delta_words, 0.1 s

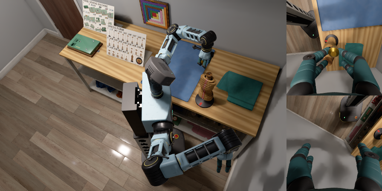R 195 1013 248, 0 100 0, 1 0 100, 112, tips 19 -66 131, 19 66 131, -19 66 131, -19 -66 131. L 221 1103 862, 0 100 1, 60 0 80, 13, tips 18 13 131, 19 -15 133, -19 -25 131, -19 25 131. Base. Camera 1504, -14 85 51, 99 16 0

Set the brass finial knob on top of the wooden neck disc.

R right 0 tipaway 0i500500500m500500500 L right 31 up 9 near 51 cw 5 close 12t500490496i500513495m500500500r500500500 B500500500
